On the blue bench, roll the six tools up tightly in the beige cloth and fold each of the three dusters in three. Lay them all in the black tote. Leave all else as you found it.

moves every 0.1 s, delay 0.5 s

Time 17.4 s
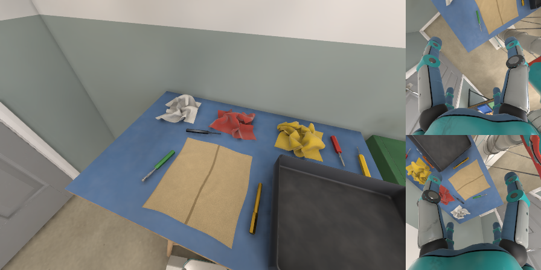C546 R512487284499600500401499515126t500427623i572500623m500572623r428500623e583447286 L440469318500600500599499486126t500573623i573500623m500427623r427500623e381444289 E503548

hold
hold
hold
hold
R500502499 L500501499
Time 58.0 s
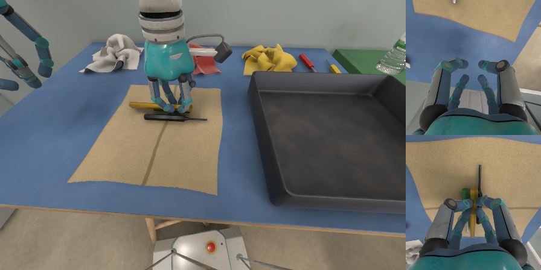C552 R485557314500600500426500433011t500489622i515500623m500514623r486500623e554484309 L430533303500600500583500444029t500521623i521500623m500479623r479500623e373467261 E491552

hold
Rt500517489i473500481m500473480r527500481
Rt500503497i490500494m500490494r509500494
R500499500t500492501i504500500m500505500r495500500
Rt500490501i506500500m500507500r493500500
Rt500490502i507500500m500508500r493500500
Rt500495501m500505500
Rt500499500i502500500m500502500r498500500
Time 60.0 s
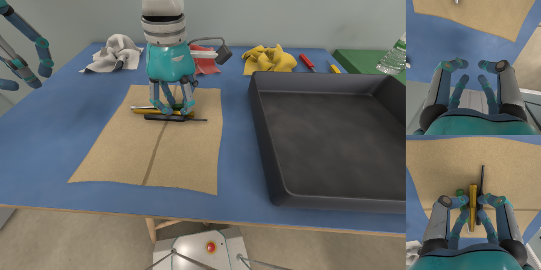C552 R486553314500600500427500432031t500477623i522500623m500522623r478500623e555482309 L430533303500600500583500444029t500521623i521500623m500479623r479500623e373467261 E491552

R543496519
R543497518
R543497518
R542497518
R542497518
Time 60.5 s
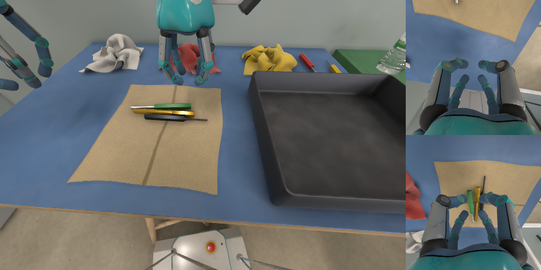C552 R501541325500600500425500434033t500477623i523500623m500523623r477500623e570473315 L430533310500600500582500442029t500521623i521500623m500479623r479500623e372467269 E491552

R542497518
R543497519
R543497519e527492490
R541498517
R538501515
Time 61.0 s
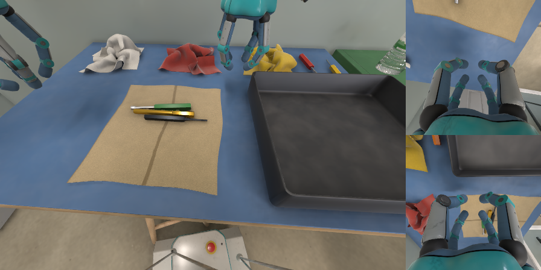C552 R521540331500600500427500432033t500477623i523500623m500523623r477500623e590471310 L430534303500600500583500444029t500521623i521500623m500479623r479500623e373467261 E491552

R533505513
R524509508
R515510504
R508507501500500500500
hold
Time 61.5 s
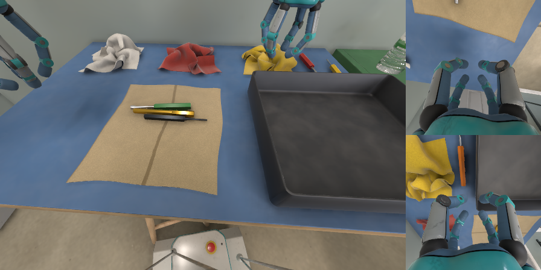C552 R545539341500600500427500432033t500477623i523500623m500523623r477500623e605468304 L430533303500600500583500444029t500521623i521500623m500479623r479500623e373467261 E491552

hold
hold
R501500500497500500500t500502499i498500499m500497499r502500499
R504502502493500501500t500508497i490500496m500490496r509500496
R506505503489500501500t500503499i497500499m500496499r503500499
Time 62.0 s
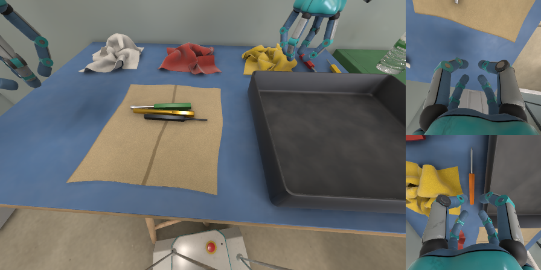C552 R554543345500600500427500432033t500477623i523500623m500523623r477500623e609470302 L430533303500600500583500444029t500521623i521500623m500479623r479500623e373467261 E491552

R507508503486499501500t500507497i490500496m500490496r510500496
R507509504485499501500t500496502i504500503m500504503r496500503
R506511503486500501500t500496502
R504513501492500500500i506500503r494500503
R502514500498500500500m500503501
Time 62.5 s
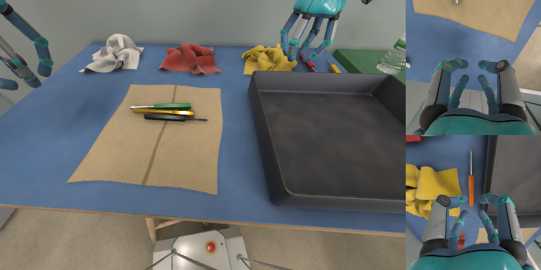C552 R557545349499599490425493434022t500482621i518500621m500517621r482500620e606472305 L430533309500600500582500442029t500521623i521500623m500479623r479500623e372467269 E491552

R501514499
R501514499
R500513499
R500511499e496504501
R500508499
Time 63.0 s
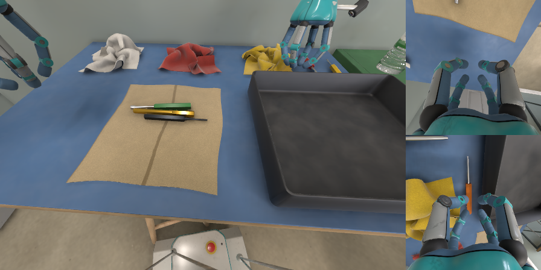C552 R559551347499596471427480434029t500479623i521500623m500521623r479500623e599478306 L430533303500600500583500444029t500521623i521500623m500479623r479500623e373467261 E491552

R500505499
hold
hold
hold
hold
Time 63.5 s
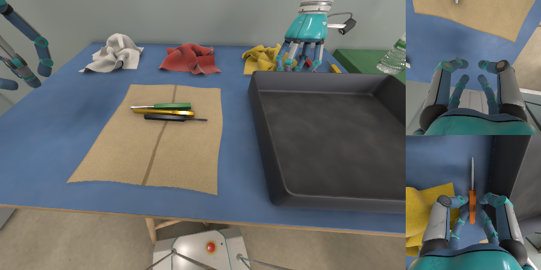C552 R559559347499596471427480434030t500478623i522500623m500521623r478500623e597482306 L430533303500600500583500444029t500521623i521500623m500479623r479500623e373467261 E491552

R500499500503500500500t500503499i496500499m500496498r503500499
R500500501507500500500t500509496i488500495m500487494r512500495
R500501500509500499500t500503499i495500498m500495498r505500498
R501501500510501499500t500508497i488500495m500488495r512500495
R500501501509501500500t500499501i500500501m500501501r500500501
R500501501507500500500t500501500i498500500m500498500r503500500
